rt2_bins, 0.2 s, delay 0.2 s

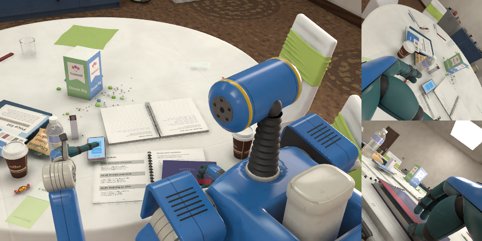R 489 -194 43, 61 9 -79, 79 0 62, 18, tips 15 30 125, 21 63 125, 4 63 125. L 529 248 360, 40 -90 -19, -80 -44 42, 96, tips 15 12 123, 21 -106 124, 4 -106 125. Base. Camera -530 678 1198, 67 -50 -55, -58 -81 3

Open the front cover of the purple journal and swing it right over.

0 135 123 144 128 128 128 208 128 128 128 128 128 128 128 128 128 128 128 128 128 128 128 0 128 128 128 128 128 128 128 128 128 128 128 128
